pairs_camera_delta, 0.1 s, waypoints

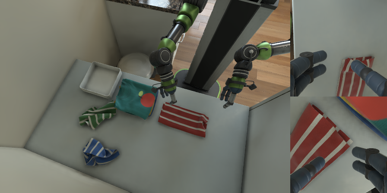R 121 11 803, 11 58 81, -45 -70 56, 40, tips 0 -29 146, 12 28 147, -12 28 147. L 400 26 765, -8 73 68, -27 64 -72, 36, tips 0 27 146, 12 -26 146, -12 -26 147. Base. Camera 831, -5 -37 -93

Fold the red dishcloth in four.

R: position x=-5 y=+11 z=-6 rotation rx=+3.1 ry=-6.8 rz=-10.9 grip=-1 thumb thumb_x=+0 thumb_y=+1 thumb_z=+0 index index_x=+0 index_y=+0 index_z=+0 middle middle_x=+0 middle_y=+0 middle_z=+0 | L: position x=+14 y=-8 z=-9 rotation rx=-1.4 ry=-0.3 rz=+0.6 grip=+1 thumb thumb_x=+0 thumb_y=+0 thumb_z=+0 index index_x=+0 index_y=+0 index_z=+0 middle middle_x=+0 middle_y=+0 middle_z=+0 | base forward=+0 left=+0 turn_left=+0.0
